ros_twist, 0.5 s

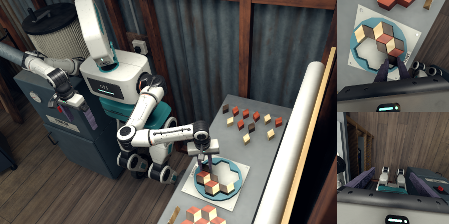R 370 42 1174, 0 0 -100, 0 -100 0, 128. L 237 556 928, 0 0 -100, 50 -87 0, 30. Base. Camera 877 923 2073, -55 -43 -71, -47 87 -16

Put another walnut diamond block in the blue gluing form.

right_twist: {linear: {x: 0.000, y: 0.000, z: 0.000}, angular: {x: 0.00, y: 0.00, z: 0.00}}
right_gripper: {position: 0.128}
left_twist: {linear: {x: 0.001, y: 0.001, z: -0.001}, angular: {x: 0.00, y: 0.00, z: 0.00}}
left_gripper: {position: 0.045}
cmd_vel: {linear: {x: 0.000, y: 0.000}, angular: {z: 0.000}}
